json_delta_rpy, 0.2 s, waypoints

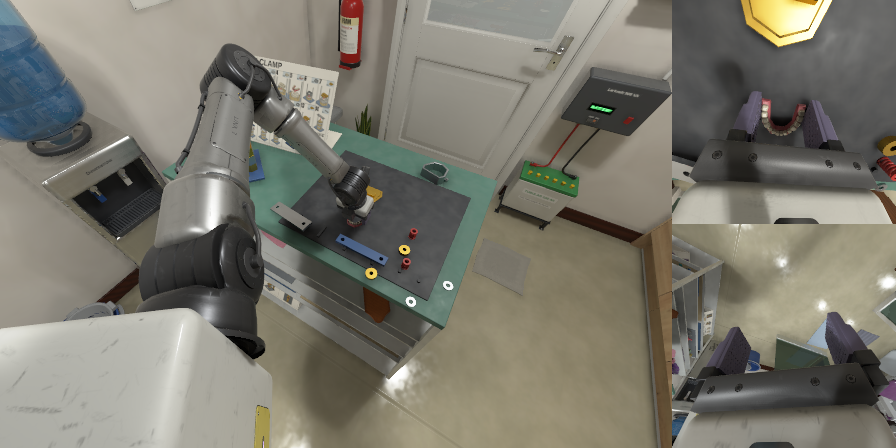R 479 -336 299, 0 0 -100, 0 -100 0, 94. L 298 591 30, 18 23 -96, 78 -63 0, 52. Base. Head 83 53. Camera 169 74 675, 7 60 -80, 99 -12 0

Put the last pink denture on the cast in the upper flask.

{"right": {"position": {"x": 0.0, "y": 0.2, "z": 0.0}}, "left": {"position": {"x": -7.6, "y": 1.8, "z": 29.0}, "rotation": {"roll": 0.0, "pitch": 0.0, "yaw": 4.0}, "grip": 0.49}, "base": {"forward": -0.2, "left": 0.1, "turn_left": 0.0}, "head": {"pan": -0.1, "tilt": 0.0}}
